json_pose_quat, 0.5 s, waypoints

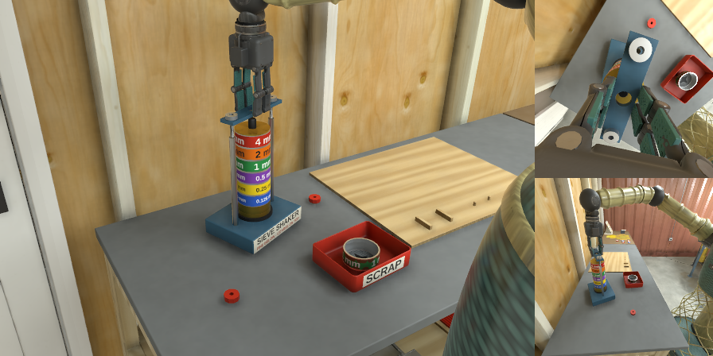R 881 -26 322, 0 -1 -100, -90 -43 0, 36. Camera -89 432 718, 78 -40 -48, -46 -89 0
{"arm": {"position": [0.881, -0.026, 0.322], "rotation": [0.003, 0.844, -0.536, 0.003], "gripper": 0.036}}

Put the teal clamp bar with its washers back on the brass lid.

{"arm": {"position": [0.881, -0.026, 0.317], "gripper": 0.026}}
